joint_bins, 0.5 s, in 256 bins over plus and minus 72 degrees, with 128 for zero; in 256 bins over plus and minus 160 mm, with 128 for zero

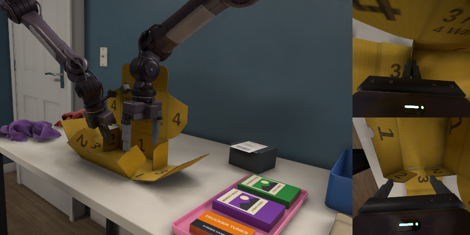R joints 63 18 -110 93 -62 -26 72, 330 -37 105, -1 0 -100, 100 0 -1, 101. L joints 44 49 -103 95 -13 -43 108, 403 205 47, 40 0 -91, 0 -100 0, 2. Torso joints 946. Base. Camera -201 -568 330, 78 60 -19, 62 -78 6

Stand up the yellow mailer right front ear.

129 125 130 116 130 134 119 177 128 128 128 128 128 128 128 8 128 128 128 128
